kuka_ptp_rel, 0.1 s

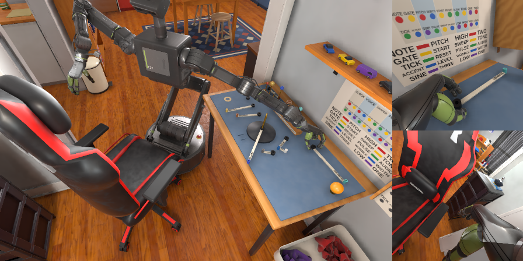R joints -1 120 8 136 83 -50 61, 380 -289 910, 0 0 -100, 100 0 0, 96, tips 15 -12 123, 21 106 124, 4 106 125, -13 107 122, -28 104 102. L joints -34 56 64 54 20 -46 78, 92 930 728, 33 38 -87, 51 -84 -18, 34, tips 16 -22 125, 24 -71 125, 6 -71 126, -10 -40 64, -22 -40 58. Torso joints 259. Base. Camera 971 679 1604, -60 -30 -74, -44 90 -1

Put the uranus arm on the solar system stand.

L: GRIP(33.5)
L: SET_thumb({thumb_x -1.0, thumb_y -1.2, thumb_z 0.0})
